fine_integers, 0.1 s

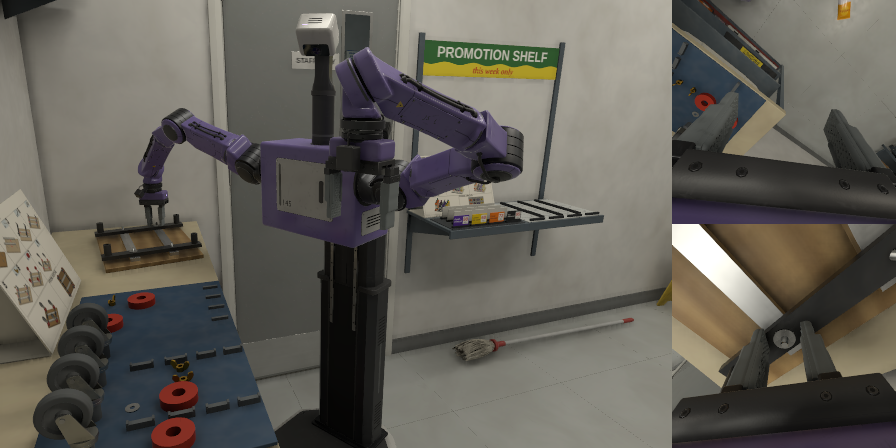R 89 -792 53, 0 0 -100, 60 -80 0, 36. L 437 392 358, 0 0 -100, 0 100 0, 94. Base. Camera 1041 805 550, -76 -58 -27, -61 79 2
8860,-79223,5326,29760,10002,-71,3599,43714,39185,35761,0,-31415,-4,9400,0,0,0

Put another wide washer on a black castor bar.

9279,-78848,8009,29535,10649,-71,3599,43711,39211,35756,-6,-31421,-7,9400,0,2,-2
